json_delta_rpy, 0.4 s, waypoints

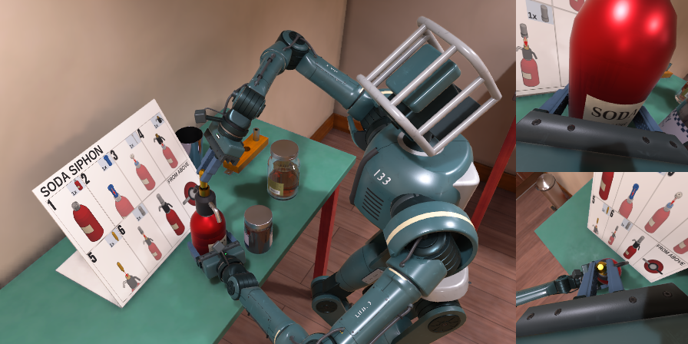R 523 -32 1131, 53 22 -82, 39 -92 1, 17. L 531 -41 880, 45 -88 -17, -89 -46 0, 93. Base. Camera 425 846 1914, -3 -75 -66, -100 4 0

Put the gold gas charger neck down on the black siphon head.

{"right": {"position": {"x": 0.1, "y": 0.1, "z": -8.7}, "grip": 0.08}, "left": {"position": {"x": -0.1, "y": -0.2, "z": -0.3}, "rotation": {"roll": 0.2, "pitch": 0.2, "yaw": 0.0}, "grip": 0.69}, "base": {"forward": -0.1, "left": 0.0, "turn_left": 0.0}}
